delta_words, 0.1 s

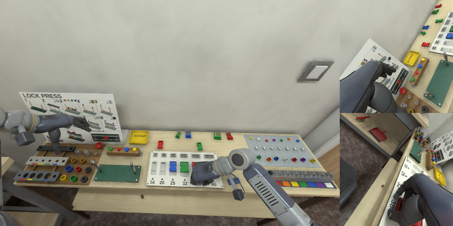R 127 656 237, 0 100 3, -100 0 3, 13, tips 15 27 124, 16 65 125, 6 43 74, -10 40 65, -21 39 59. L -348 437 310, 0 100 0, -54 0 -84, 96, tips 15 12 123, 21 -106 124, 4 -106 125, -13 -107 122, -28 -104 102. Base. Camera 1482, 0 70 71, 100 0 0

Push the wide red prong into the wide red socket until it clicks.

R away 1 tipnear 1 close 2t500502500i500500500m500500500r500500500l500500500 L right 0 B500500500
